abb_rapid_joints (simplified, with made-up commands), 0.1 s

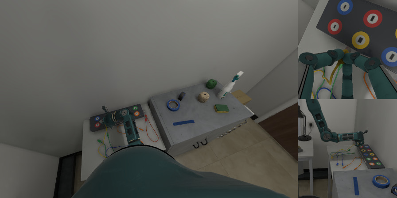R joints -6 14 82 69 -77 83, 513 214 115, 28 48 -83, 9 -87 -48, 4, tips 0 -16 151, 0 0 150, -13 8 151. Torso joints 772. Base. Camera 103 -17 860, 59 -14 -79, -23 -97 0
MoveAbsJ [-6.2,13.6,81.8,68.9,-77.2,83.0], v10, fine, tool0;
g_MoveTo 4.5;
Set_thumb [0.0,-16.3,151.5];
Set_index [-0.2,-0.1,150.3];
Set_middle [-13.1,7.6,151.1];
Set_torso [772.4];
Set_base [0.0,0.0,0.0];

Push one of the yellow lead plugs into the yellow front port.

MoveAbsJ [-6.5,14.7,81.3,66.7,-74.1,92.9], v100, fine, tool0;
g_MoveTo 0.0;
Set_thumb [0.0,-6.4,146.5];
Set_index [-11.1,-5.1,143.2];
Set_middle [-0.1,-0.4,143.2];
Set_base [0.2,0.0,0.0];
